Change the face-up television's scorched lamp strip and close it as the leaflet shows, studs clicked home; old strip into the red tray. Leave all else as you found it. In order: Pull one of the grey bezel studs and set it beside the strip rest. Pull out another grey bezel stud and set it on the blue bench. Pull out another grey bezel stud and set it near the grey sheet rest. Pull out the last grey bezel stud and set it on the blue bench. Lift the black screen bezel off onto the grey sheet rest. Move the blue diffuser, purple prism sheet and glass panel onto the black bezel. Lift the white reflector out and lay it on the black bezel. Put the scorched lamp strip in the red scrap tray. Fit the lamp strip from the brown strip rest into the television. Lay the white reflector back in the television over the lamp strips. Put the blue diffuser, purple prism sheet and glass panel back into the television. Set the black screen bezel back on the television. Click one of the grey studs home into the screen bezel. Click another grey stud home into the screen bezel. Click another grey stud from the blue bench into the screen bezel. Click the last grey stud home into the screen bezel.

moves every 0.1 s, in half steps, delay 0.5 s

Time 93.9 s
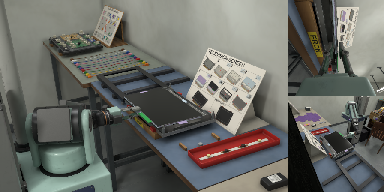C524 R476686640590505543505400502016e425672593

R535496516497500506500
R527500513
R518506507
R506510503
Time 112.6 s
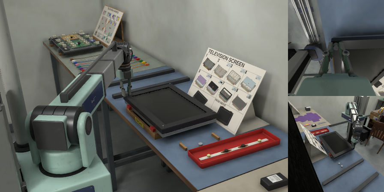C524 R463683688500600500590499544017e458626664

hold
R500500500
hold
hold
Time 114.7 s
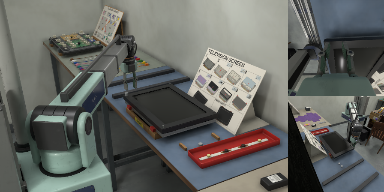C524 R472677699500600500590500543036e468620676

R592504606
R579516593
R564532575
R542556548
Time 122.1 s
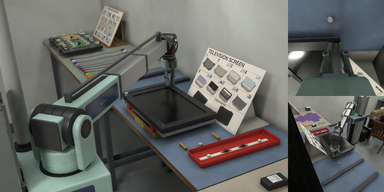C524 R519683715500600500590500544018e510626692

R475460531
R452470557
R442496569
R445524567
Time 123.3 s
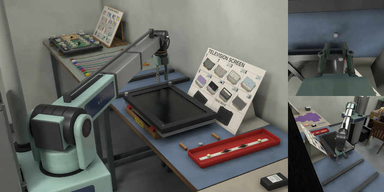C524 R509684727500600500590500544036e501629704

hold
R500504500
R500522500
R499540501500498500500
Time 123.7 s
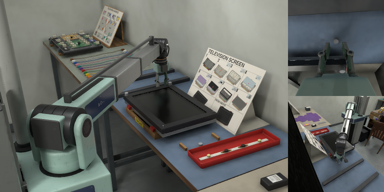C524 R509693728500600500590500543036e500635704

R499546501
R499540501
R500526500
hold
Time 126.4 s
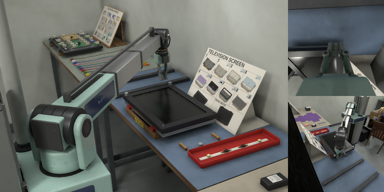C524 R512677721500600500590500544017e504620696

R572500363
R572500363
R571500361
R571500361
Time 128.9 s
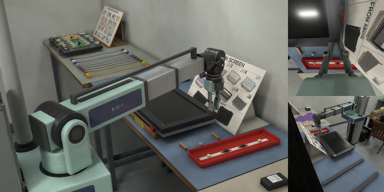C524 R562679627500600500590500544017e544623610

R500510500
R500512500
R500516500
R500524500
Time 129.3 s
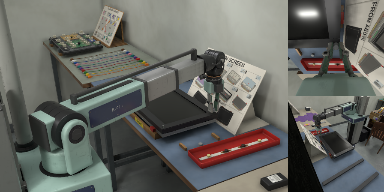C524 R562681627500600500590500544017e544625610

R500530500
R500532500
R500528500
R500516500
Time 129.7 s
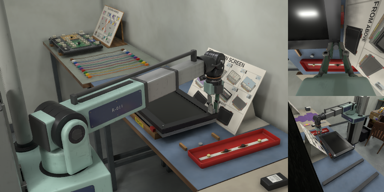C524 R562682627500600500590500544017e544626610

R500506500
R500500500
R500494500
hold
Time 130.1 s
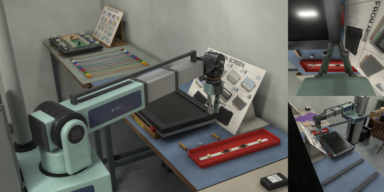C524 R562683627500600500590500544017e544626610

hold
hold
hold
R500500500
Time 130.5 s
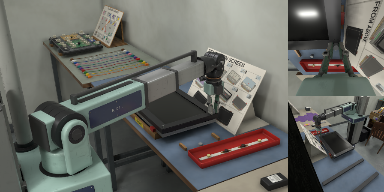C524 R562683627500600500590500544017e544626610

hold
hold
hold
R500500500500500500519
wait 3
R499498499
R494478489
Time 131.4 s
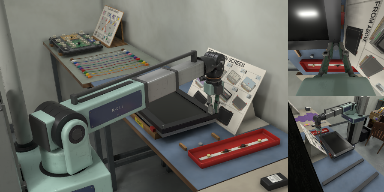C524 R562683627500600500590500544017e544626610

R489456475
R473454442
R455468410
R441486384
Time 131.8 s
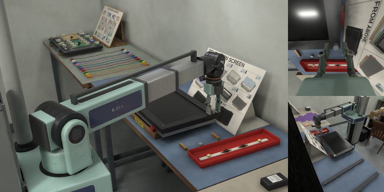C524 R562683627500600500590500544036e544626610

R435496370
R433500366
R433502369
R442516385
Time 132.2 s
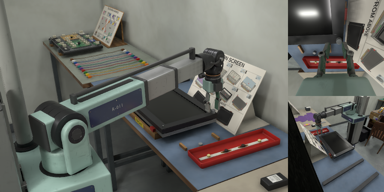C524 R559677620500600500590500544036e541621603

R452532407
R469556438
R484574465
R493580484
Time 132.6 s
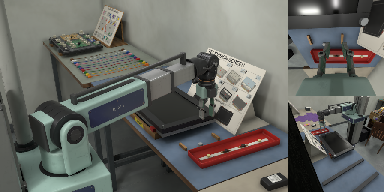C524 R549677600500600500590500544036e530621584

R497574494
R499552499
hold
R500512500500502500500
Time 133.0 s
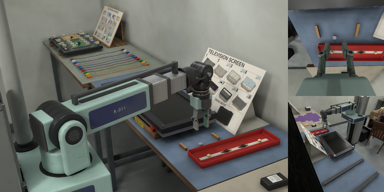C524 R543683588500600500590500544036e524626573

hold
hold
hold
R500522500
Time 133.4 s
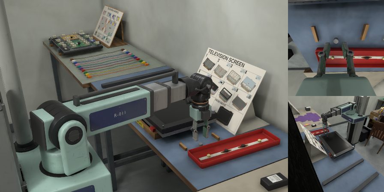C524 R543693587500600500590500544036e524634572

R499540501
R499548501
R500540500
R500526500
hold
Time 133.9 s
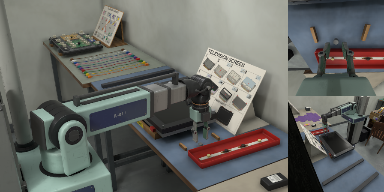C524 R543693587500600500590500544036e524635572

hold
hold
R500500500500498500464
hold
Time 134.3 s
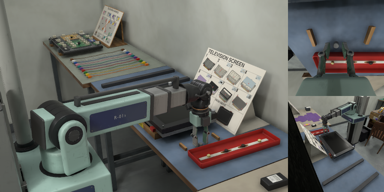C524 R543700587500600500590500543036e524640572

hold
hold
hold
hold
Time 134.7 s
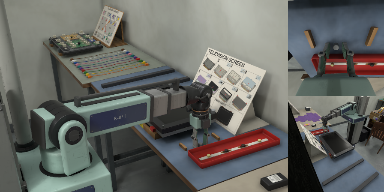C524 R543701587500600500590500544036e524641572

R500474500
R500446500
R500408500
R497384500
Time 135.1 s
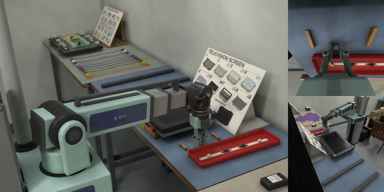C524 R543701587500600500590500544017e524641572

R484380504
R467392510
R432424523
R401458534
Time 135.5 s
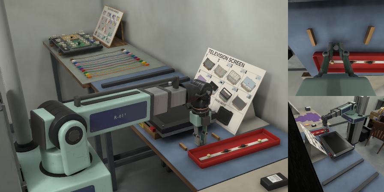C524 R543695587500600500590500544017e524636572

R377482541
R366496544500500500500
R363500544
R367502543
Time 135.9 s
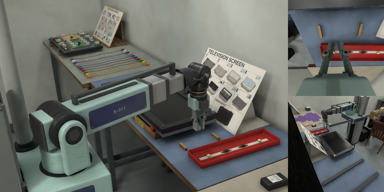C524 R539678589500600500590500544017e520622573

R397514533
R432524523
R466524511
R486516506
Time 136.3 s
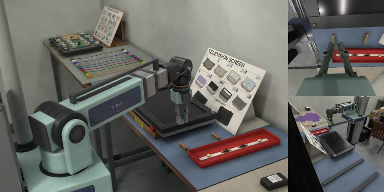C524 R520676595500600500590500544017e503620577

hold
hold
hold
R500504500
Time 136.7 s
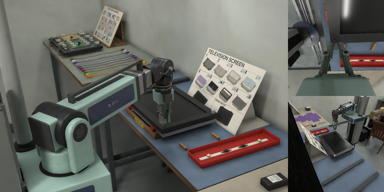C524 R507678599500600500590500544017e491622579

R500508500
R500512500
R500514500
R500514500
R500512500
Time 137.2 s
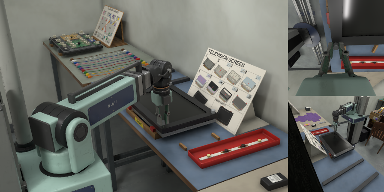C524 R506679599500600500590500544017e491623580

R500512500
R500510500
R500512500
R500514500
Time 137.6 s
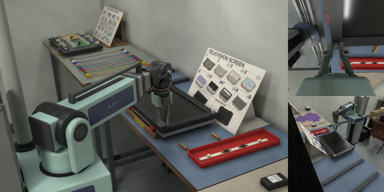C524 R506681599500600500590500544017e491624580

R500520500
R500526500
hold
hold
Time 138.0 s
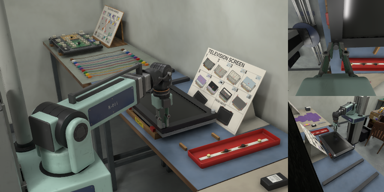C524 R506682599500600500590500544017e491625580

R500514500
R500504500
R500500500
R500494500
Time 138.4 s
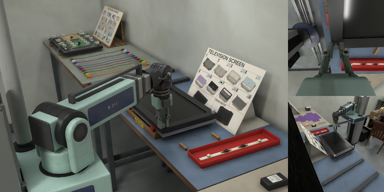C524 R506683599500600500590500544017e491626580

hold
hold
hold
R500500500
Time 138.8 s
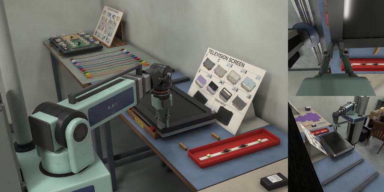C524 R506683599500600500590500544017e491626580

hold
hold
hold
R500500500500500500519
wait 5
R500498500
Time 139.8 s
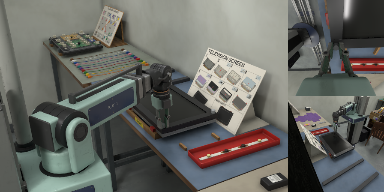C524 R506683599500600500590500544017e491626580

R500478500
R499450499500500500524
R493418496
R483394492
R462386482
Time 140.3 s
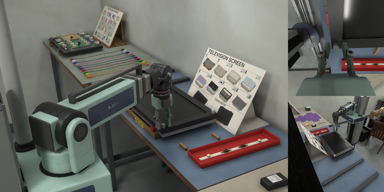C524 R506683600500600500590500544036e491626580

R439390470
R429406466
R432424466
R450448476
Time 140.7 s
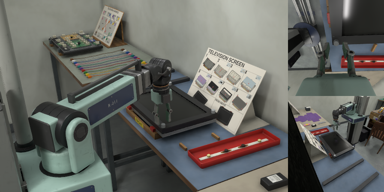C524 R505673599500600500590500544058e490618579

hold
R486488494
hold
hold
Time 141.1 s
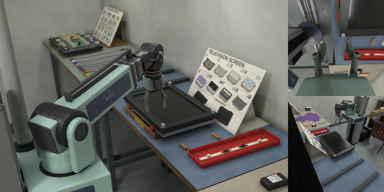C524 R496657595501600500590499544060e482606575

hold
hold
hold
hold
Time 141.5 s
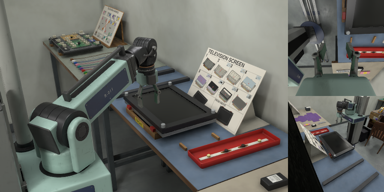C524 R493654593500600500590500544060e479603573

hold
hold
hold
hold
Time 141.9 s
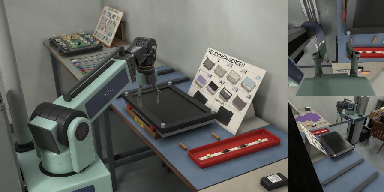C524 R492654593500600500590500544060e479603573

hold
hold
hold
hold
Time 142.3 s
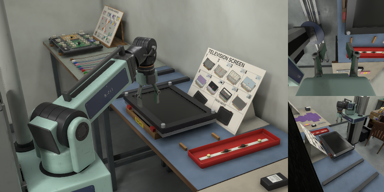C524 R492654593500600500590500544060e479603573

done
